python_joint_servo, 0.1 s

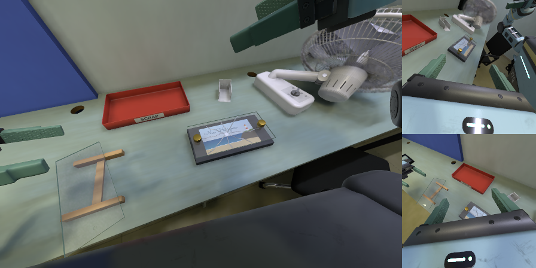R joints 116 47 -30 132 -93 88 28, 443 -142 1123, 59 59 -55, 76 -64 11, 99. L joints 46 47 19 136 -67 75 -5, 386 214 992, 26 -92 -30, -89 -35 30, 101. Torso joints 295. Base. Camera 219 -15 1186, 58 -12 -81, -21 -98 0
right.servo_j([2.023, 0.823, -0.532, 2.301, -1.618, 1.539, 0.489])
right.gripper.move(0.099)
left.servo_j([0.807, 0.824, 0.323, 2.380, -1.173, 1.317, -0.084])
left.gripper.move(0.101)
torso.move(0.295)
base.move(0.000, 0.000, 0.000)

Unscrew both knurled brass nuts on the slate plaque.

right.servo_j([2.045, 0.754, -0.575, 2.173, -1.511, 1.584, 0.417])
right.gripper.move(0.092)
left.servo_j([1.069, 0.894, 0.108, 2.395, -1.222, 1.243, 0.043])
left.gripper.move(0.096)
